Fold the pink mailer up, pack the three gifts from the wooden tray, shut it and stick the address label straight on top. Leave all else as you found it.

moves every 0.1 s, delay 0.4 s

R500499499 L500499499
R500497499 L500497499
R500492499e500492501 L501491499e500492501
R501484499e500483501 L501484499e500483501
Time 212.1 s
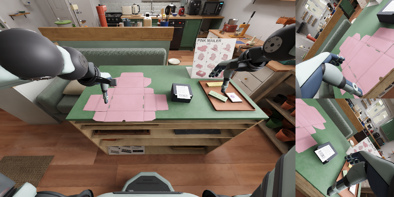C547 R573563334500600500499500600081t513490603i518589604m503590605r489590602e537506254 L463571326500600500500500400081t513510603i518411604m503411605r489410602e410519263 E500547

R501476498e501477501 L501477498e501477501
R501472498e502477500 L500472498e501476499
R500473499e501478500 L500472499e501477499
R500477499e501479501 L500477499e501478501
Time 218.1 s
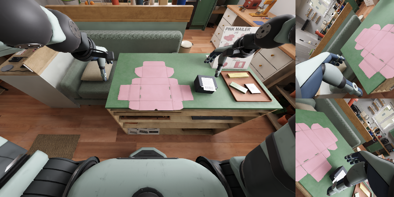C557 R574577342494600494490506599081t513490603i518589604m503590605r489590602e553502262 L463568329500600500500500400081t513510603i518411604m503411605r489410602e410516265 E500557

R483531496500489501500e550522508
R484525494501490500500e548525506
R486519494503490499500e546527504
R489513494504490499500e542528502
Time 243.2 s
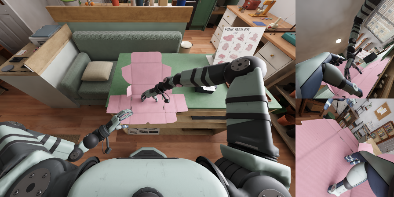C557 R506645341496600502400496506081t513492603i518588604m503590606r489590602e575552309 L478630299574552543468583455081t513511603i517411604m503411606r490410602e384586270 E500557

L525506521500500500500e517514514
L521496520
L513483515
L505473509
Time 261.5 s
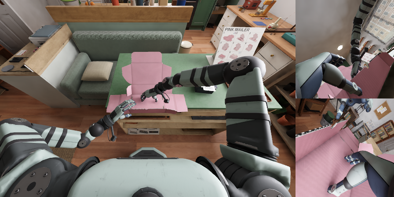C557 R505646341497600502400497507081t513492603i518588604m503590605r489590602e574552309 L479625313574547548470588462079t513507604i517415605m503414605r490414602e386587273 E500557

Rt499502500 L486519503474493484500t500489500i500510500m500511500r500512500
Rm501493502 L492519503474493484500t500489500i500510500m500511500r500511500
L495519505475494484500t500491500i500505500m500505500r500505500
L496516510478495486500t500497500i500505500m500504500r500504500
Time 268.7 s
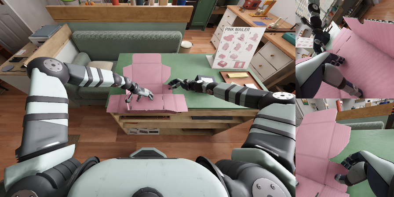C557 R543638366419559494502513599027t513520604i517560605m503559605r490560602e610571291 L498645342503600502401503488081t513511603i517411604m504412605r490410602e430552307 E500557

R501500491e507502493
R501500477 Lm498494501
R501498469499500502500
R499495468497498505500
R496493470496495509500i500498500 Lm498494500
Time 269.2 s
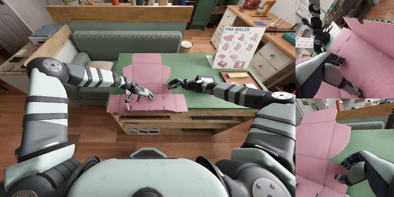C557 R543638366419559494502513599027t513520604i517560605m503559605r490560602e610571291 L498645342503600502401504488081t513511603i517411604m504412605r490410602e430552307 E500557

R492493473494493513500
R488494477493492515500i500497500 Lm498493500
R483494482494491516500i500496500
R477497488495492513500 Lm498493499
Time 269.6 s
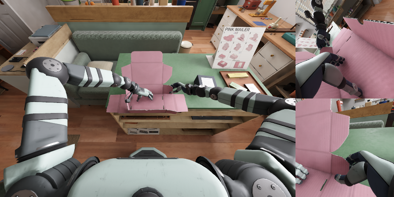C557 R543637356418557493501514599028t513520604i518561605m503559605r490560602e616571284 L498645342503600503401504488081t512510603i517411604m503411606r490410602e430552307 E500557

R471499493497495508500
R468500501499498504500
R469502506 Lm498492500
R478503507
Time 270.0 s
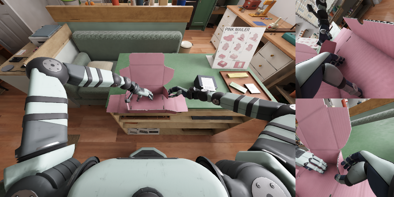C557 R538634345410538480487521597028t513520604i517560606m503559605r490560602e618574281 L498645342503600502401504488081t512510603i517411604m503411606r490410602e429552307 E500557

R490502504i500501500m500501500 Lt501498500
Ri500502500
hold
L499512498
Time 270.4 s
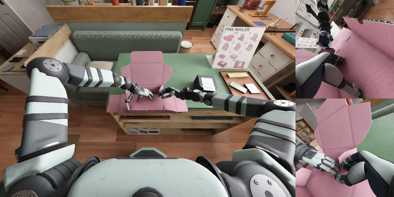C557 R525633344408530474481523596026t513520604i517557605m503559605r490560602e613577287 L498645342503600502401503488081t512511603i517411604m503411605r490410602e430552307 E500557

Lt502497501
Lt502497501m499492499
R501501501 Lt502496501
Rm500501501 Lt502495501m498492499
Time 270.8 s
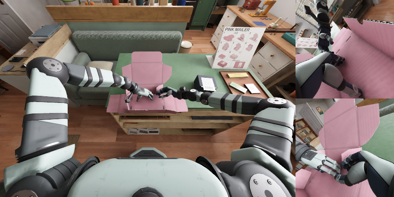C557 R523634345408530475481523596027t513519604i517559606m503559605r490560602e612577289 L498645342503600502401503488081t512510603i517411604m503411605r490410602e430552307 E500557

R501501501
Lt501494501m498496500
Lt501495501m498497501
Lt501497500m499499501
hold
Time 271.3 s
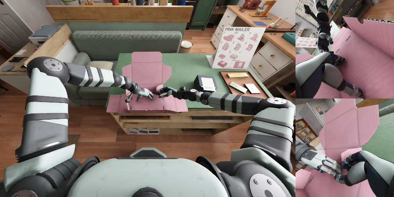C557 R523634345408530475481523596027t513519604i517559606m503559605r490560602e612577289 L498645342502600502401502488081t513510603i517411604m503407604r490410602e430552307 E500557

Lt501497500m499500501
Lm499501502
Rm500500499 Lm499502502
hold
Lm499503502
Rm500501500 Lt501496501m499504502
hold
Lm499505502
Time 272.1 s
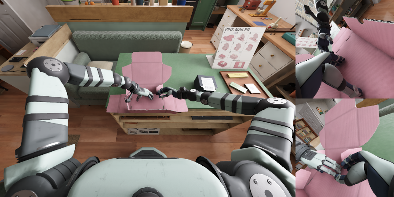C557 R523634345408530475481523596027t513519604i517559606m503560606r490560602e612577289 L498645342502600502401502488081t513510602i517411604m503407605r490410602e430552307 E500557

hold
Lm499505502
Rm500501501 Lm499506502
hold
Lt500495501m499507502
hold
Lm499507502
hold
Lm499508502
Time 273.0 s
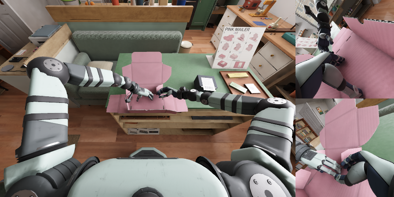C557 R523634345408530475481523596027t513519604i517559606m504560606r490560602e612577289 L498645342503600502401503488081t513511602i517411604m503408605r490410602e430552307 E500557

R500500500
Lm500508502
hold
Lm500509503
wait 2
Rm499500500 Lm500509503
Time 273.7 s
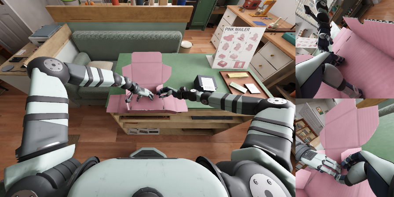C557 R523634345408530475481523596028t513519604i517559606m504560606r490560602e612577289 L498645342503600502401503488081t513511602i517411604m503409605r490410602e430552307 E500557

Lm500510503
Rm499500499
hold
hold
Rm501501500 Lm500510502
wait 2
Rm500501501 Lm500511503
hold
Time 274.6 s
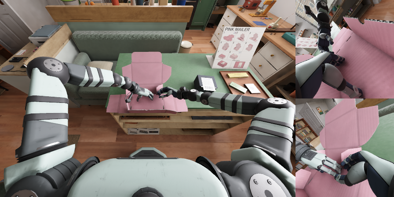C557 R523634345408530475481523596027t513519604i517559606m503559604r490560602e612577289 L498645342503600502401503488081t513511602i517411604m503409605r490410602e430552307 E500557

Rm500501501 Lt499495501
hold
R506499499 Lm500511502
R524496497
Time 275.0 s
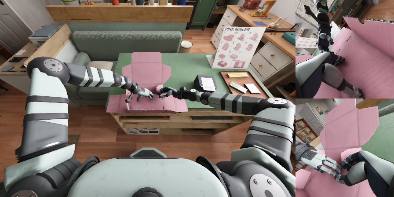C557 R523634345408530475481523596027t513519604i517559606m503560605r490560602e611577289 L498645342503600502401503488081t513511602i517411604m503410605r490410602e430552307 E500557

R541495494
R551498490502501500500e523497468
R547502487505502500500e521502467
R533506485510506499500m500499500
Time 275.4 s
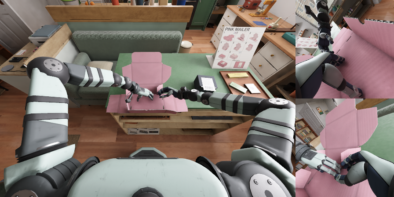C557 R525634345408530475481523596028t513519604i517559606m503560606r490560602e612577288 L498645342503600502401503488081t513510602i517411604m503410605r490410602e430552307 E500557

R519508485515508499500
R513509484517509498500
R512510484517510498500
R512510484517510499500
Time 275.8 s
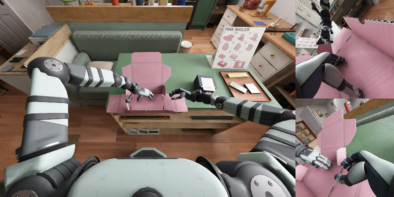C557 R544633341408532479484518597028t513519604i517559606m503560606r490560602e620576276 L498645342503600502401503488081t513510602i517411604m503410605r490410602e430552307 E500557

R512510484517510499500
R511510484517510499500 Lm501510503
R509509478516509499500 Lt500496501
R504507465512507499500
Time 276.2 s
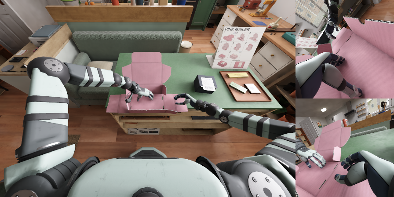C557 R550637335407537500498494600027t513520604i517559606m503559606r490560602e625579266 L498645342503600502401503488081t513510602i517411604m503410605r490410602e430552307 E500557

R493504462507504500500
R476501476
R468499498 Lm501510502
R477498519500500500500 Lm501510502
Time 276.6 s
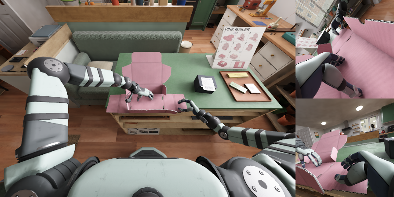C557 R555641327409536521510471595027t513520604i517559606m503559606r490560602e626584262 L498645342503600502401503488081t513510602i517411604m503410605r490410602e430552307 E500557

R488498530
R490496532
R484495530
R477495525e490505519
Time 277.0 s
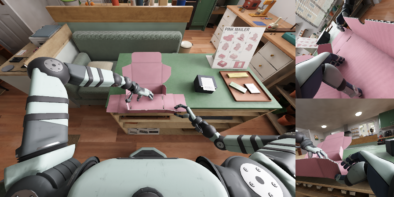C557 R547641320410535525513467594027t513519604i517559606m503559606r490560602e625587262 L498645343503600502401503488081t513510603i517411604m503410605r490410602e430552307 E500557

R472496519499498499500
R468498510497495498500t500502500
R466499504496491497500
R466502496494488496500
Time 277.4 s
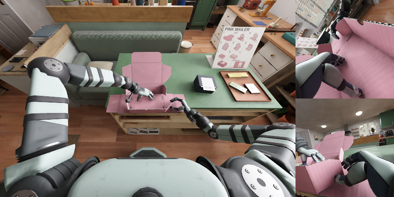C557 R541640333410535525513467594029t513518605i517559606m503559606r490560602e621589271 L498645343503600502401503488081t513510603i517411604m504411605r490410602e430552307 E500557

R469503489493487496500
R473504482493486496500
R479504481495488496500 Lm500509502
R489503488
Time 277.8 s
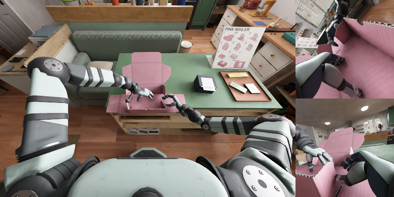C557 R528639336409539515503471596027t512520604i517559606m503559606r490560602e617589279 L498645342503600502401503488081t513510603i517411604m504411605r490410602e430552307 E500557

R496501496499498499500t500499500
hold
Rt500498500
Lt499496500
